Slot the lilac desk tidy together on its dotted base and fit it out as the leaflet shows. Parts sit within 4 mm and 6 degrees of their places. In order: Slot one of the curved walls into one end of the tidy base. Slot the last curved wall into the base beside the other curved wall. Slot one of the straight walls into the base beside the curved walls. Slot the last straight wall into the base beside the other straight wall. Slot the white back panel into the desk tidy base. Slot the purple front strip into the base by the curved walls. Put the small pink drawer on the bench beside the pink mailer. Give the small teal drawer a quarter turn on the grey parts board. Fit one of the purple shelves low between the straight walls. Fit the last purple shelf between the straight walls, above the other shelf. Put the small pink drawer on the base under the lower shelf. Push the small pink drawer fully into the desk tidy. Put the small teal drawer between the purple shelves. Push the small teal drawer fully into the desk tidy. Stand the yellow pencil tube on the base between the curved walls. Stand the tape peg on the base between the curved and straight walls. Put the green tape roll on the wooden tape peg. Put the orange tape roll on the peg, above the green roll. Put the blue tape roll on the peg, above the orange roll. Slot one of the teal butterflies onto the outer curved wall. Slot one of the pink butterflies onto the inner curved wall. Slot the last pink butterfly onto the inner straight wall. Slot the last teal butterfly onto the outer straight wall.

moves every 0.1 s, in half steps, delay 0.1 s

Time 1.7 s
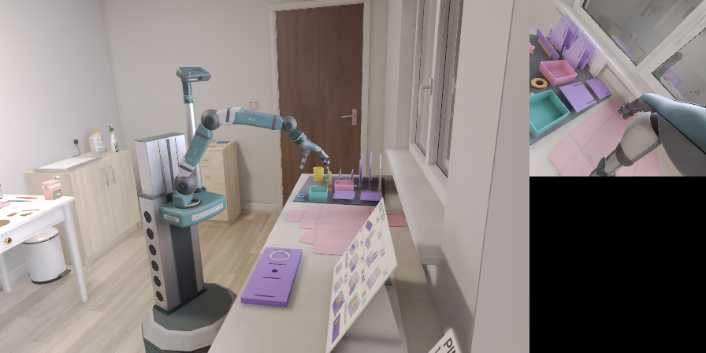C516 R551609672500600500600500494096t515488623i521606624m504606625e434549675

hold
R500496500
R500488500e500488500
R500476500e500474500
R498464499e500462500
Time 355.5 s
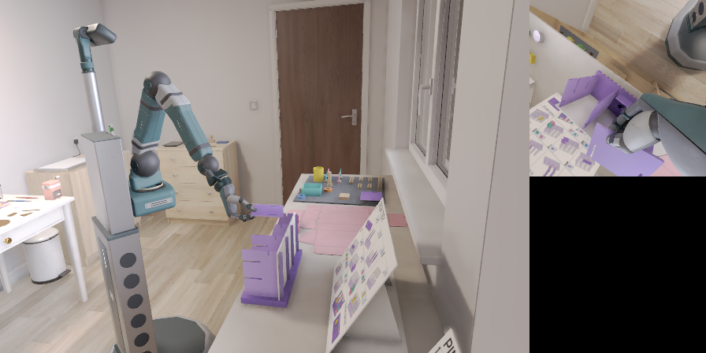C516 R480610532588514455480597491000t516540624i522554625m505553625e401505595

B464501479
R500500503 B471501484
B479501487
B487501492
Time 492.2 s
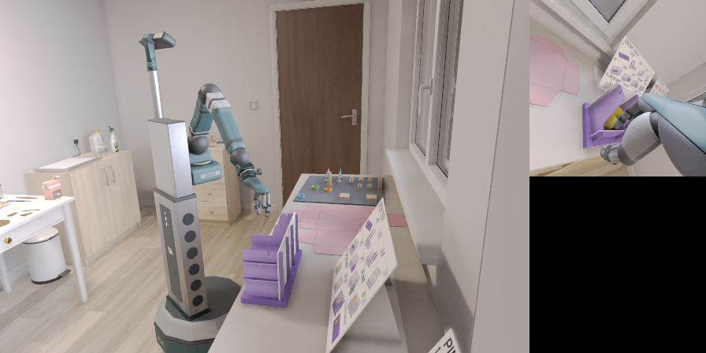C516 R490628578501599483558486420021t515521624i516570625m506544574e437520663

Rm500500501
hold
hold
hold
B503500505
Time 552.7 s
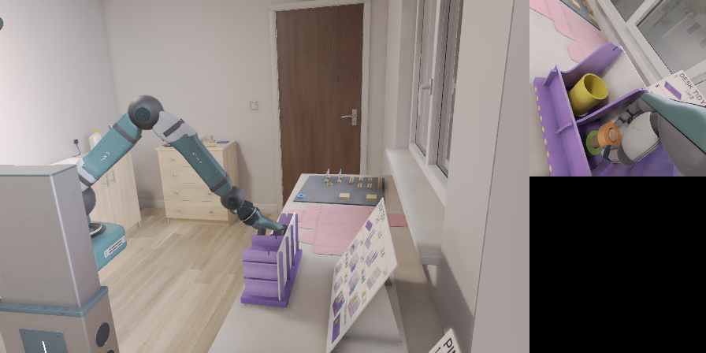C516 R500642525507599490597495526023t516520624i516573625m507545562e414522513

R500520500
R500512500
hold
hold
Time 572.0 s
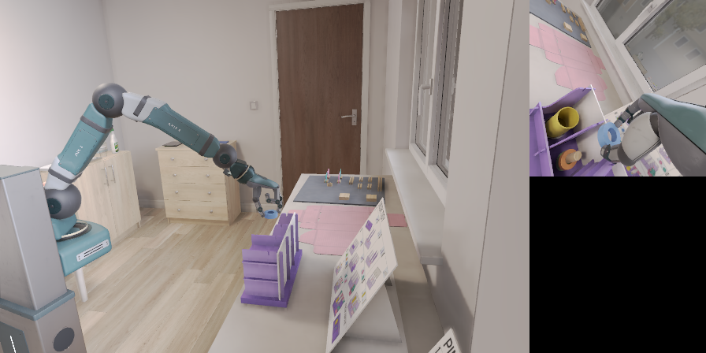C516 R498607528513599489596490528023t516521624i516573625m507544563e390512514

hold
hold
hold
hold
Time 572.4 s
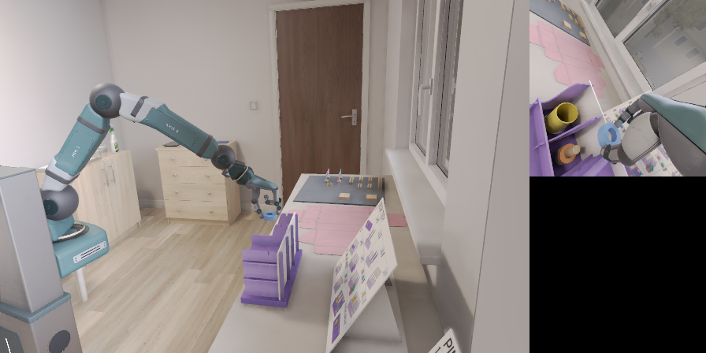C516 R498607526513599489596491527023t516521624i516573625m507544563e389512511

R505524496500502503500
R512550496502504504500
R512566496502504504500
R507572497
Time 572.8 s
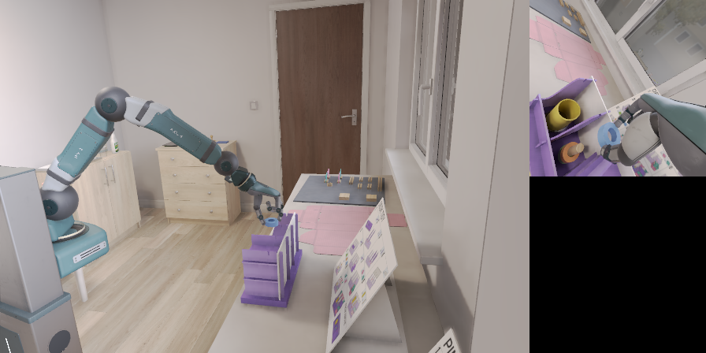C516 R500614525511599490596492525023t516521624i516573625m507544563e393515511

R501572498
R500572500
R500566500
R499554502
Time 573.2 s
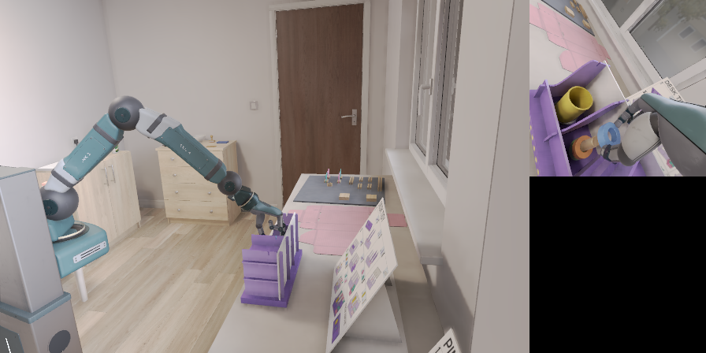C516 R500630525510599490597493525023t516521624i516573625m507544563e401522512

R497530500
hold
hold
hold
R502500501
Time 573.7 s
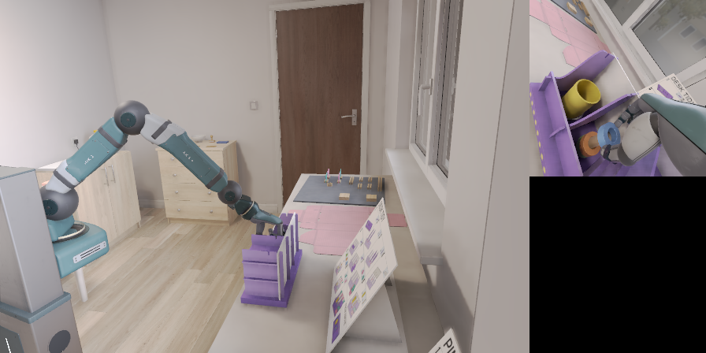C516 R500636525510599490597493525023t516521624i516573625m507544563e404525512

R502504501
R502510501501502498500
R502512501
R500512500
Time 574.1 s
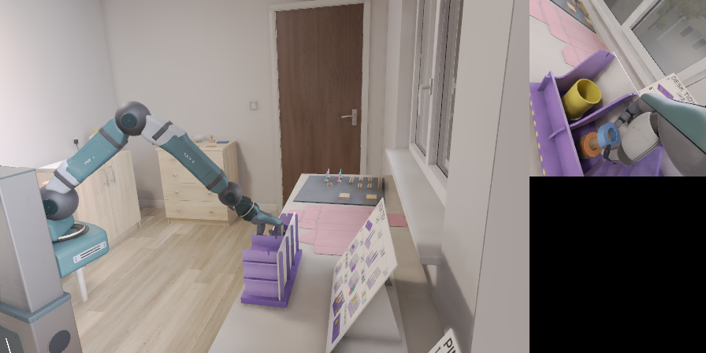C516 R500637525511599491597492524023t516521624i516573625m507544563e404526512

R500508500
hold
hold
R500510500
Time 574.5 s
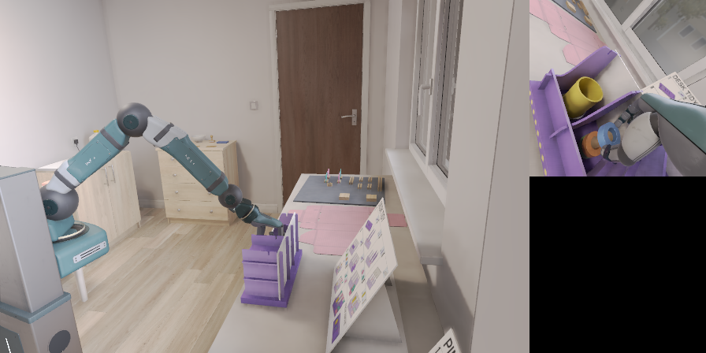C516 R500639525511599491597492524023t516521624i516573625m507544563e405527512

R500518500
R500522500
R497522500
R497522500
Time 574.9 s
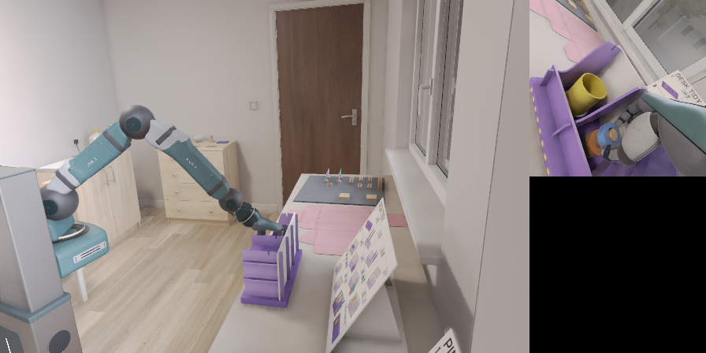C516 R500643525511599491597492524023t516521624i516573625m507544563e407528513

R500518500
R500510500
R500504500
hold
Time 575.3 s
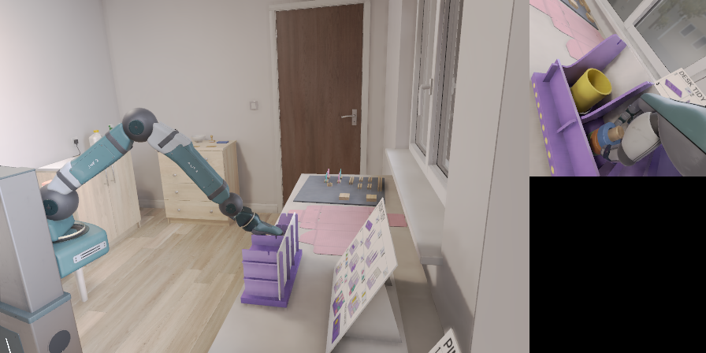C516 R500646525511599491597492524023t516521624i516573625m507544563e408530513

hold
Rt500510498i500490498
Rt500503500i500496500
Rt500499500i500501500
Rt500497500i501503500
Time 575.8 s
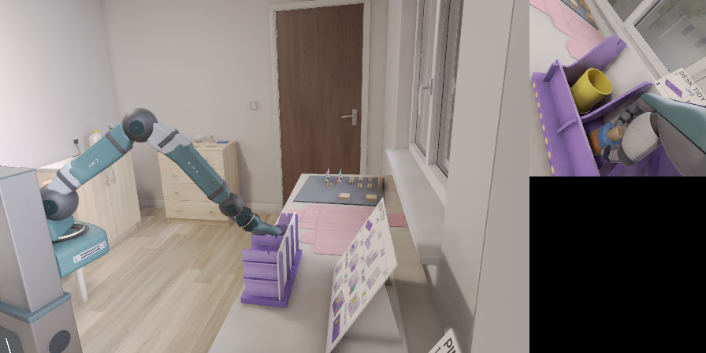C516 R500646525511599491597492524024t516519624i515573626m507544563e409530513

Rt500496500i500505500
Rt500496500i500504500
Rm500499504
Rm500499507
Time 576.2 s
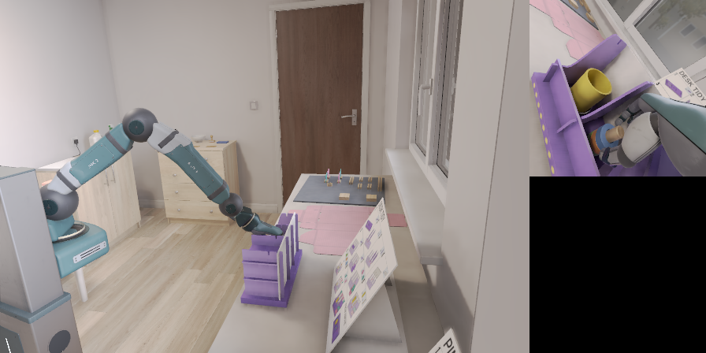C516 R500646525511599491597492524031t516515624i515578625m507544563e408530513

Rm500499507
Rm500500506
R500496500m500500504
R500478500
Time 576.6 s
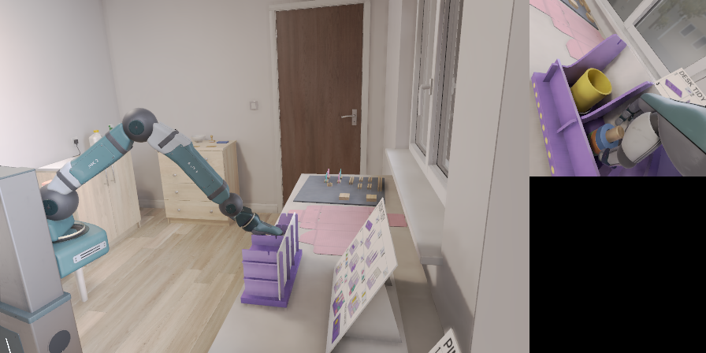C516 R500646525511599491597492524031t516514624i515579625m507543572e408530513

R500458500m499500502
R499438502
R499428502
R500424500
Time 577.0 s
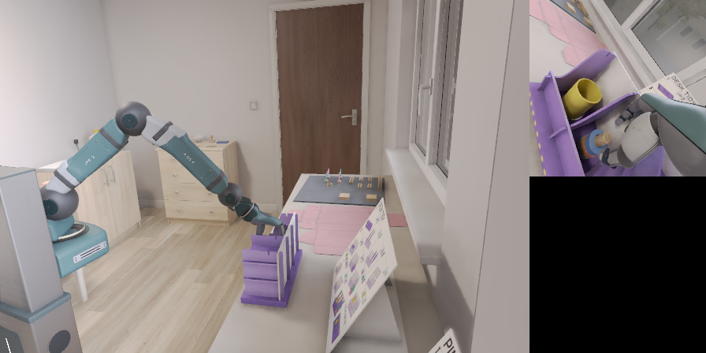C516 R500635525511599491597492524031t516514624i515579625m506543574e405526512

R500424500500500500500
R500436500
R500452500
R501474498
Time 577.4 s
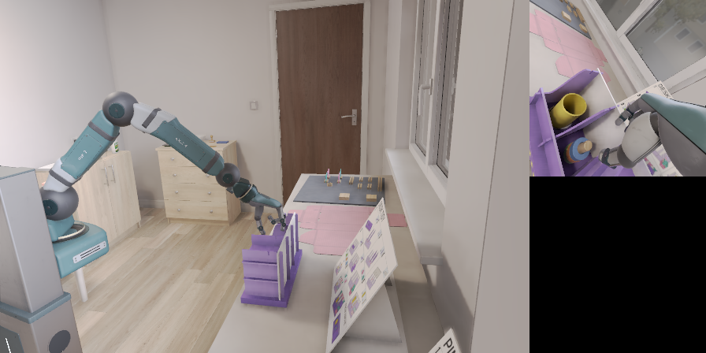C516 R500620525511599491597491524031t516514624i515579625m506543574e397518512

R500492500
hold
R500500500
hold
R500496497506506499500
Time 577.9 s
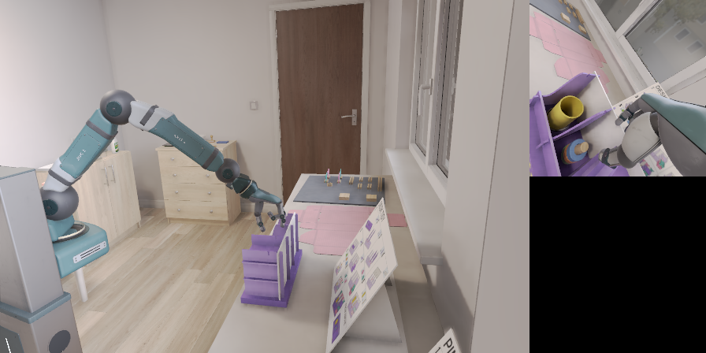C516 R500618525511599491597492524031t516514624i515579625m506543574e396517511

R496490495511514498500
R493486493517520500500
R493484490520524499500
R493482490523526499500
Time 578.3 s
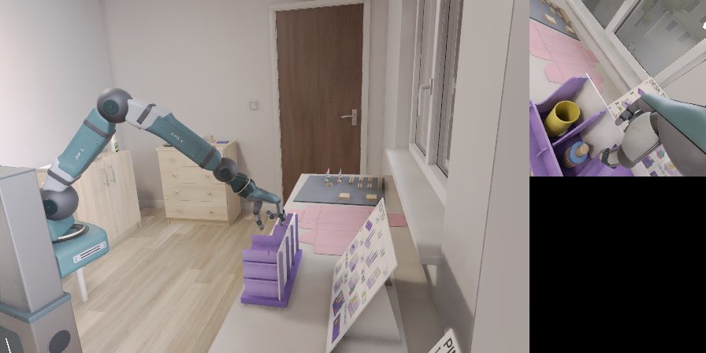C516 R499616524511599497598490515031t516514624i515579625m506543574e394516511

R493482490523526499500
R493482490523526499500
R493482490523526499500
R491482489523526499500
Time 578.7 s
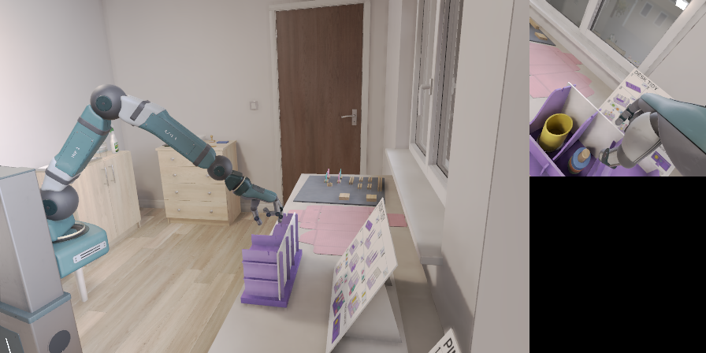C516 R497612523513598514599488490031t516514624i515579625m506543574e391513509

R491482489523526499500
R493484490523526499500
R493484490523524499500
R493486493518520498500
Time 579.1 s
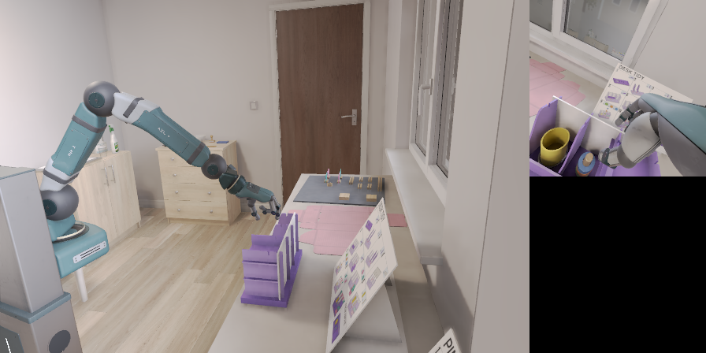C516 R496608521519594528595491469031t516514624i515579625m506543574e387511508

R495490494514514498500
R498494496508508499500
hold
hold
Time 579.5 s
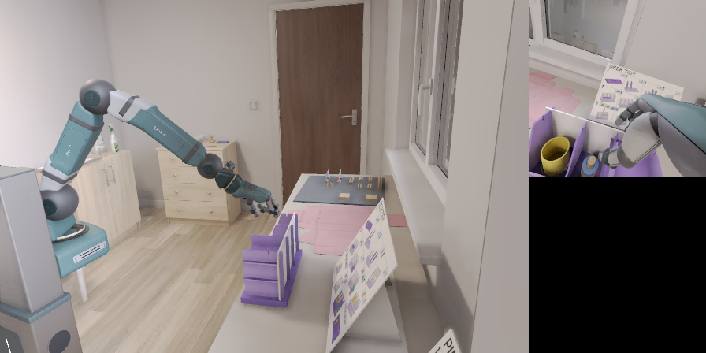C516 R495606520523591535591493459031t516514624i515579625m506543574e385509507

hold
B502500501
B506500501
B511500501
B516500502
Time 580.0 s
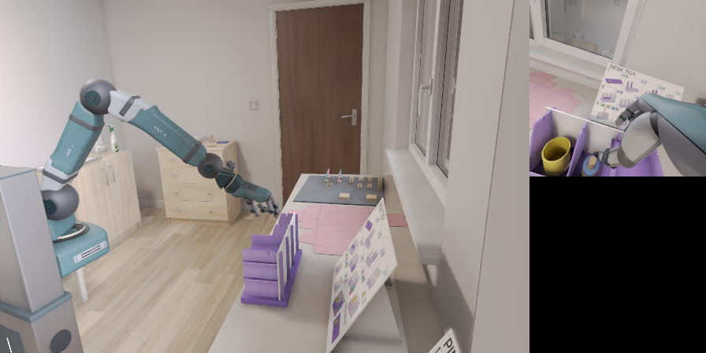C516 R495606521523591535591493459031t516514624i515579625m506543574e385509508

B521500503
B525500503
B530500503
B534500504
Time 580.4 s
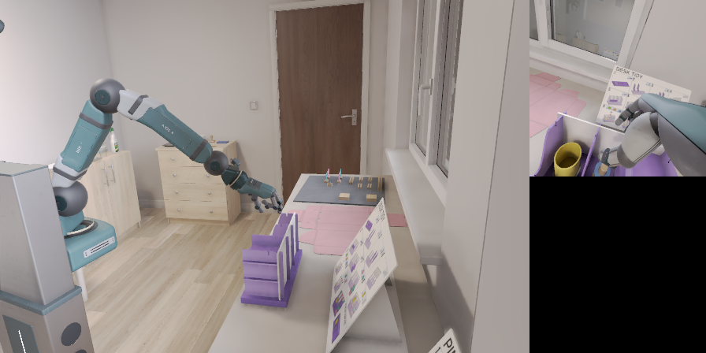C516 R499606530522591535591493460031t516514624i515579625m506543574e389509517

B538500504
B542500505
B545500505
B549500506
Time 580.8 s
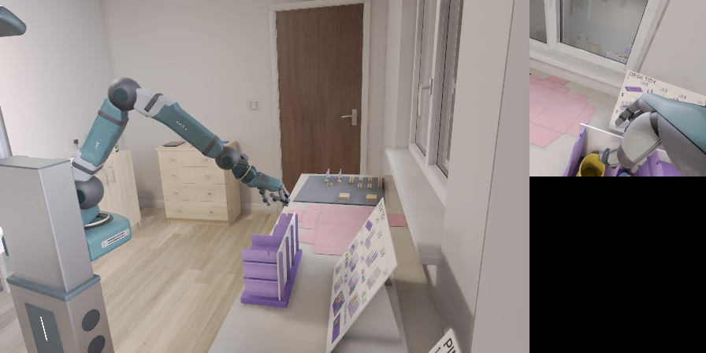C516 R506606547522591535592493461031t516514624i515579625m506543574e396509532

B553500506
B556500506
B559500506
B562501507
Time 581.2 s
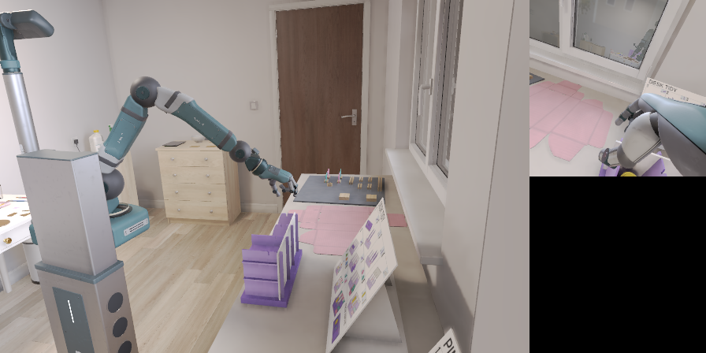C516 R515606570521591535592493463031t516514624i515579625m506543574e405509554

B565501507
B567500506
B568500506
B570501508
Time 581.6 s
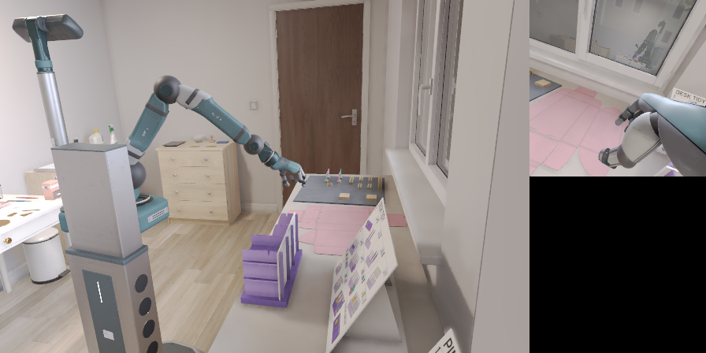C516 R524606596521591536593493464031t516514624i515579625m506543574e416509581

B571501508
B573501506
B574500506
B574500507
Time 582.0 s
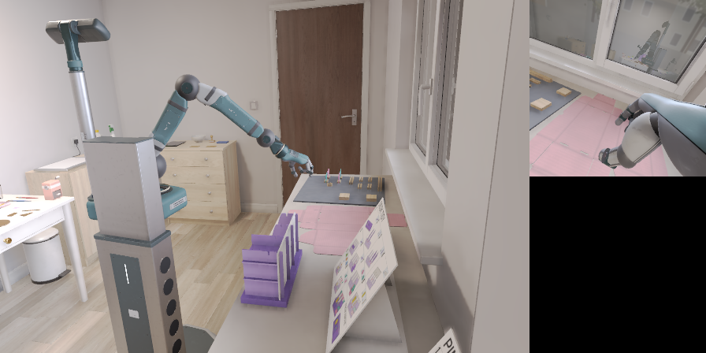C516 R536606633520591536594493467031t516514624i515579625m506543574e427509611

B574501509
B574501509
B574501506
B573500506
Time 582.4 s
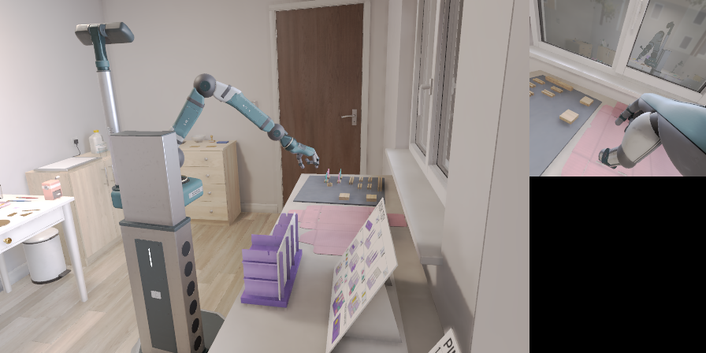C516 R546606667519591537595493469031t516514624i515579625m506543574e438509643

B573500507
B571501508
B569501508
B568500506
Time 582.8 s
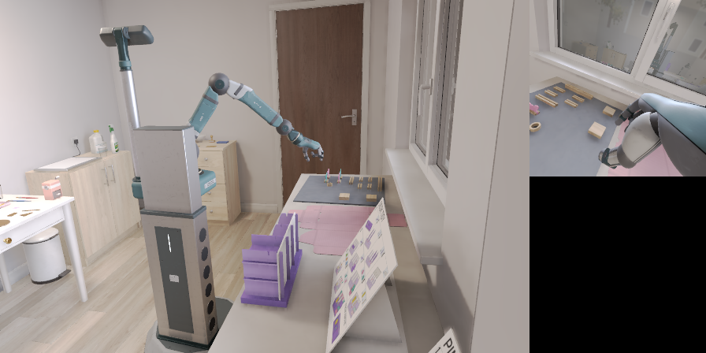C516 R556606701518591537596493471031t516514624i515579625m506543574e448509675

B565500505
B563501507
B561501507
B559500505
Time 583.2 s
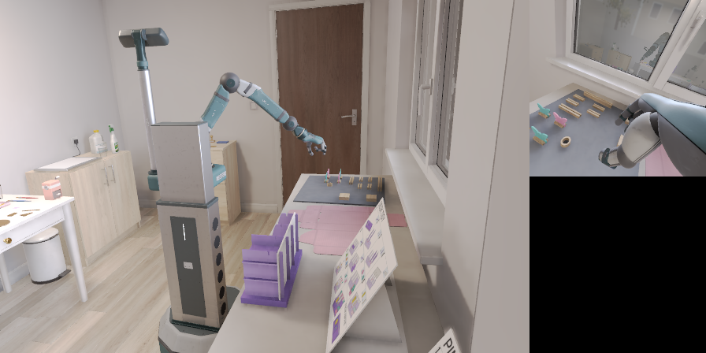C516 R564606732517591538596493473031t516514624i515579625m506543574e457509703

B555500504
B551500506
B548500506
B545500505
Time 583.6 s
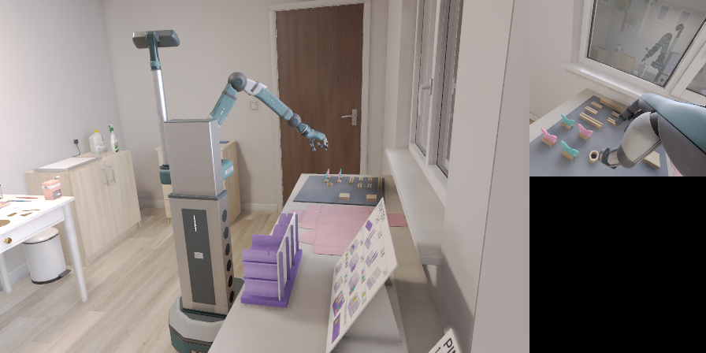C516 R570606758517591538596493475031t516514624i515579625m506543574e464509727

B541500505
B536500504
B532500504
B528500503
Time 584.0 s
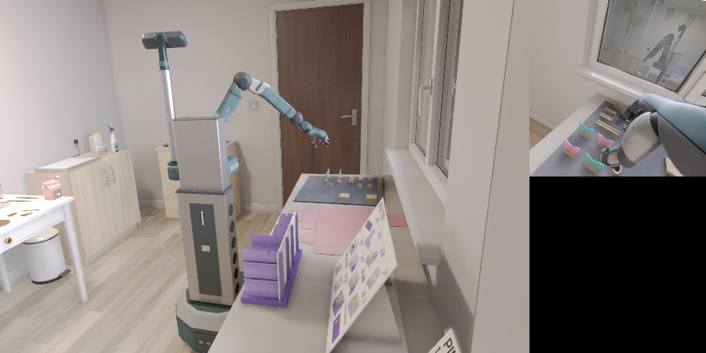C516 R574606777516591538597493476031t516514624i515579625m506543574e468509746

B524500503
B519500502
B514500501
B510500501
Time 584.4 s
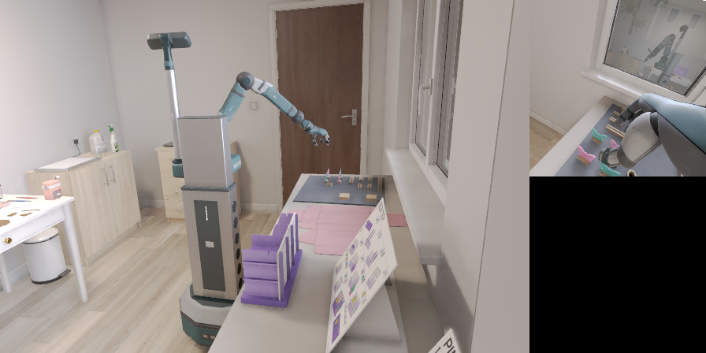C516 R577606789516591538597493477031t516514624i515579625m506543574e471509756

B505500500
hold
hold
hold
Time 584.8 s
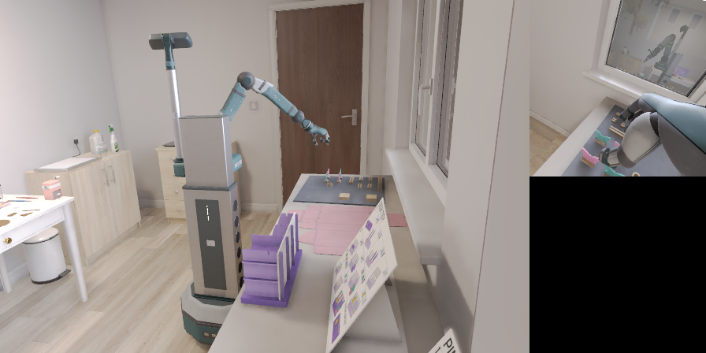C516 R577606792516591538597493477031t516514624i515579625m506543574e472509759

hold
Ri500501500
Rt499497501i500505501m500500504
Rt499489501i502513501m500502520
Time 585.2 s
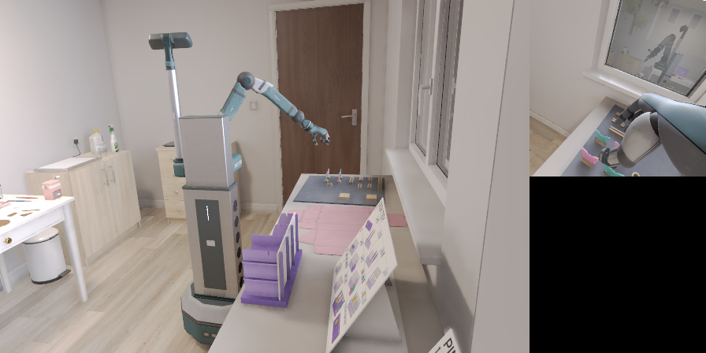C516 R577606792516591538597493477031t516514624i515579625m506543574e472509759

Rt500481500i504517500m499522541
Rt500479498i505520498m498555543
Rt500484498m499553527
Ri502507498m500538507
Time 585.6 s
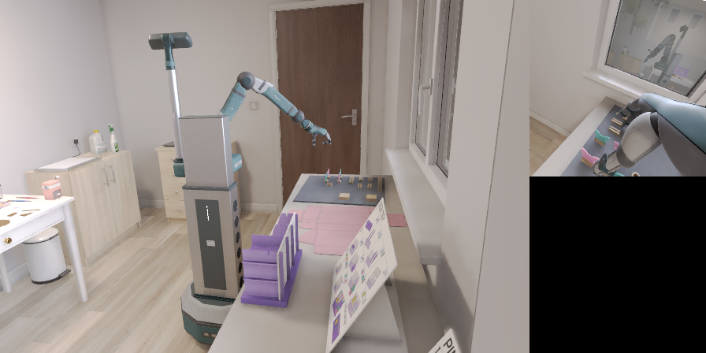C516 R577606792516591538597493477071t515496625i519599626m504566618e472509759

Rm500517500
hold
hold
R502518494500500500500t500512502i500496500m500492500
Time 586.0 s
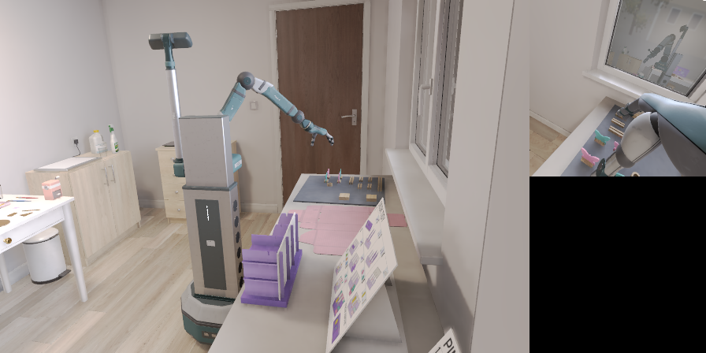C516 R577606792516591538597493477096t515488623i521602625m504604625e472509759

R505540486497500500500t500516502i500491500m500488500
R509558480497500500500t500514501m500488500
R511570474497502500500t500510499i501495498m500488500
R511578471494502501500t500509499i501493499m500488500
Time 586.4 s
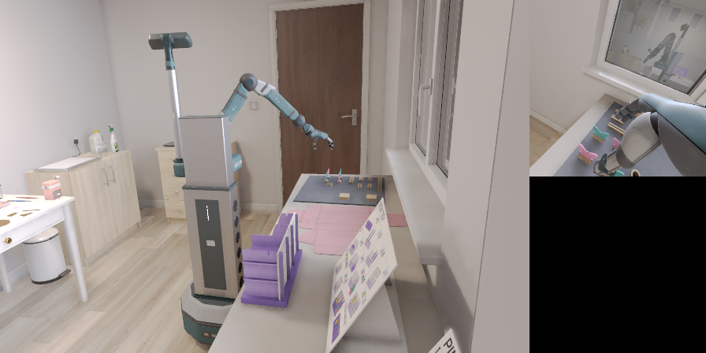C516 R578614789516592537597493477076t515502625i521592626m504594625e476512759

R511580471t500512500i500490500m500488500
R512578472496502499500t500512500i500488500m500488500
R512574472496500499500t500511500i500488500m500488500
R509560477496500499500t500509500i500488500m500488500
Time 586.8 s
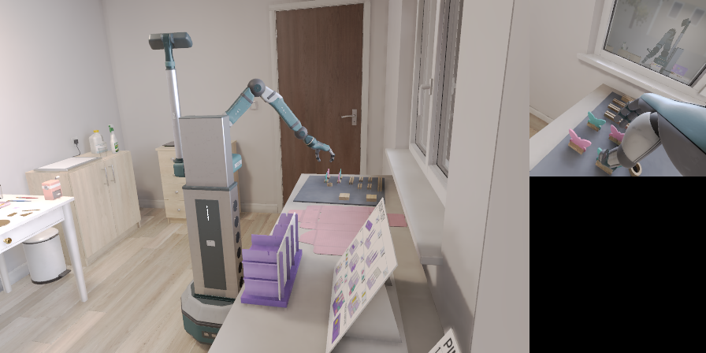C516 R581631783515593534597493476050t515515624i521582626m504579625e486520759

R506542482497500500500t500509500i500488500m500488500
R503522490t500509500i500489500m500494500
Rt500503500i500494500m500495500
Rt500504500i500496500
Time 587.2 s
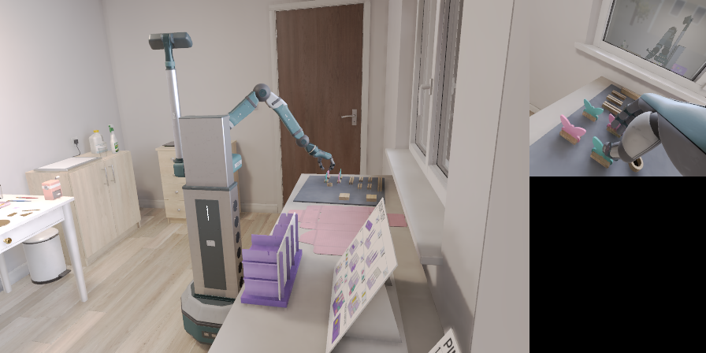C516 R582641779515594531597492476024t515527624i521566626m504565626e492526758

Rt500502499i500497499m500498499
R498504499t500502500i500499500
R498522499t500501500
R500542500
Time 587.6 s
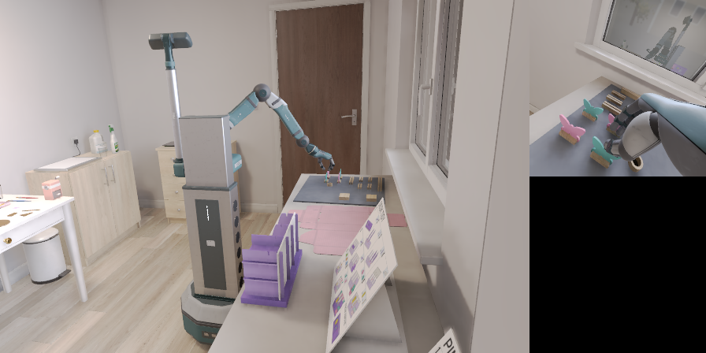C516 R582641779515594531597492476017t515530624i521562625m504562625e492526758

R500550500m500500501
R500546500
R498528499
hold
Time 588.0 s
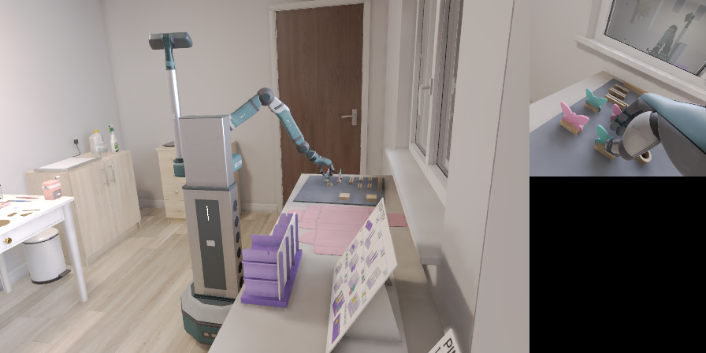C516 R582651779515594531597492476017t515530624i521563626m504563625e497532759

hold
Rt500505500i500494500m500494500
hold
Rt500505500i500493499m500494499
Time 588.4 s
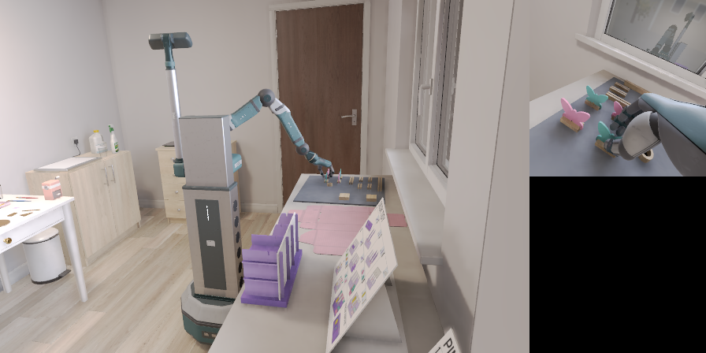C516 R582652779515594531597492476015t515532624i521561626m504561626e498533759

Rt500505500i500493499m500494499
Rt500504500m500495500
Rt500505500i500496500m500496500
Rt500503499i500499500m500501500
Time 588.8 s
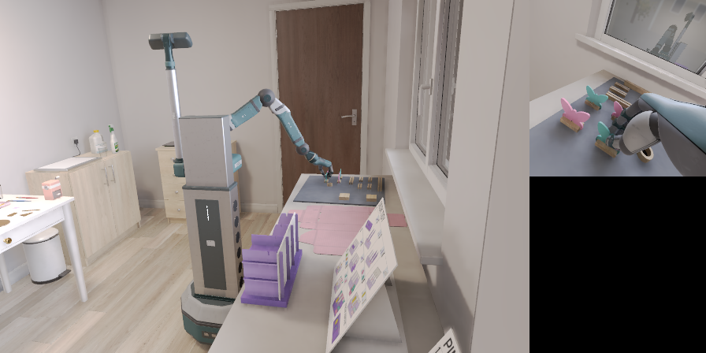C516 R582652779515594531597492476001t515537625i521553625m504553625e498533759

Rt501507497i499496498m500500499
Rt501511496i499493497m500498498
Rt501511496i499493497
Ri499492497m500497499
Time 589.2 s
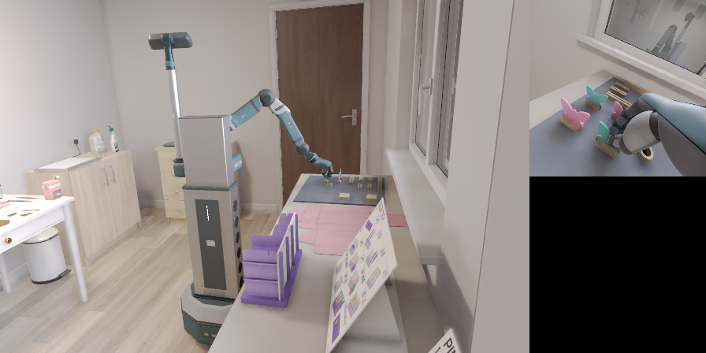C516 R582652779515594531597492476000t515539624i521553625m504553625e498533759

hold
hold
R500480500
R498458499
R493438500
